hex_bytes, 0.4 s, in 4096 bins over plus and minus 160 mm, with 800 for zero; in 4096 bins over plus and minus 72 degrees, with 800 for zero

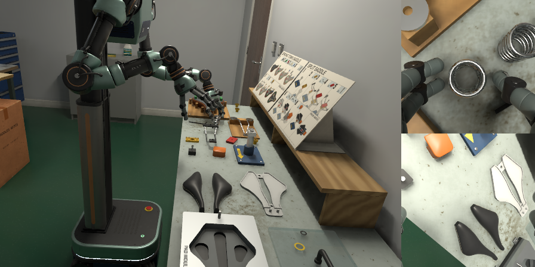R 24 350 1086, 55 83 -9, 69 -52 -50, 126, tips 0 -75 146, 12 74 147, -12 74 147. L 136 522 1551, 35 87 -35, -69 -1 -72, 50, tips 0 34 146, 12 -33 147, -12 -33 147. Base. Camera 557, 3 38 93, 100 -9 0

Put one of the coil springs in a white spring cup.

8008008008008008000008008008008008008008008008007F980480A800800800AF78007B680080083E7FF8008457FF800800800
